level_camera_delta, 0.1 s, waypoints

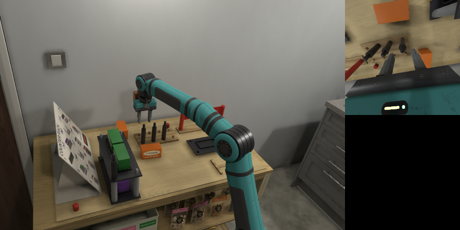R -70 813 1223, 0 100 0, -92 0 -39, 45. Camera 985, 5 53 85, 100 -10 0

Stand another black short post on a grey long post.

R500514500501500500500
